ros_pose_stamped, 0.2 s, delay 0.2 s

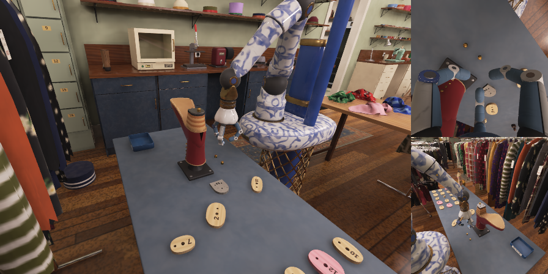R 388 97 873, 0 0 -100, -20 98 0, 37, tips 0 -26 133, 23 13 132, -23 14 132. Base. Camera 803 688 1257, -43 -78 -46, -88 47 4
pose: {position: {x: 0.3877, y: 0.0967, z: 0.8727}, orientation: {x: -0.099, y: 0.995, z: -0.001, w: 0.001}}
gripper: {position: 0.0370}
thumb: {thumb_x: 0.0000, thumb_y: -0.0265, thumb_z: 0.1329}
index: {index_x: 0.0231, index_y: 0.0132, index_z: 0.1324}
middle: {middle_x: -0.0225, middle_y: 0.0136, middle_z: 0.1324}
base: {forward: 0.0000, left: 0.0000, turn_left: 0.000}

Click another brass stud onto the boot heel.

pose: {position: {x: 0.3845, y: 0.0957, z: 0.7954}, orientation: {x: -0.119, y: 0.993, z: -0.001, w: 0.001}}
gripper: {position: 0.0372}
thumb: {thumb_x: 0.0000, thumb_y: -0.0264, thumb_z: 0.1329}
index: {index_x: 0.0230, index_y: 0.0128, index_z: 0.1321}
middle: {middle_x: -0.0226, middle_y: 0.0136, middle_z: 0.1323}
base: {forward: -0.0001, left: 0.0000, turn_left: 0.000}
